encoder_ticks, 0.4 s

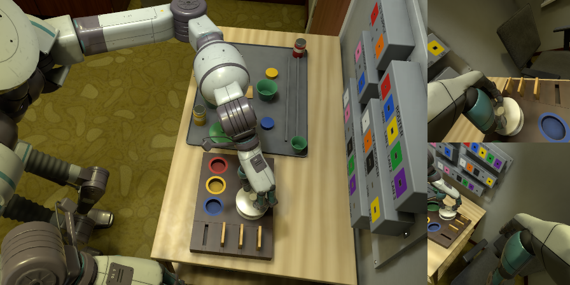R joints 44 104 19 127 -87 74 -138, 576 -395 320, 0 0 -100, 100 0 0, 119, tips 21 -14 152, 30 130 154, 6 130 155. L joints 122 30 -83 101 72 -62 28, 780 -76 108, 0 -1 -100, -70 71 0, 34, tips 21 -31 153, 33 -85 155, 9 -86 155. Torso joints 282. Base. Camera 727 -524 1060, -7 54 -84, 99 12 -1
2545,3226,2259,3492,1055,2888,478,119,21,-14,152,30,130,154,6,130,155,3440,2395,1106,3192,2864,1343,2362,34,21,-31,153,33,-85,155,9,-86,155,282,0,0,2048

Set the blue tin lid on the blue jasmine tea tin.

2546,3224,2257,3492,1054,2888,478,119,21,-14,152,30,130,154,6,130,155,3434,2486,1117,3210,2915,1356,2279,66,21,-13,153,33,-103,155,9,-103,155,283,0,0,2048
